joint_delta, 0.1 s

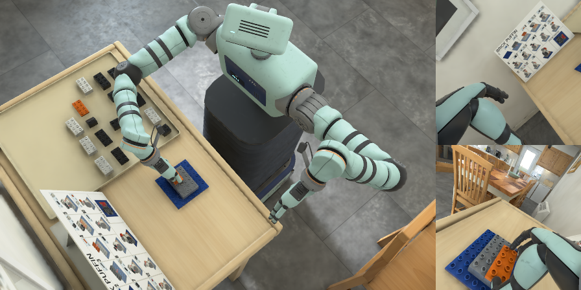R joints 83 30 -51 81 127 -91 9, 490 53 910, -30 1 -95, 7 100 -1, 36, tips 13 6 96, 12 72 96, 6 38 55. L joints 4 100 55 113 138 -117 71, 399 396 1148, 0 0 -100, -100 0 0, 81, tips 13 10 103, 18 -89 104, 3 -90 105. Torso joints 169. Base. Camera 876 514 2324, -36 -28 -89, -72 69 7

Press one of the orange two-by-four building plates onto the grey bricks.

R488485499491474519487485t500515498i502485497m500500498 L500501500501500501501500 B500500500
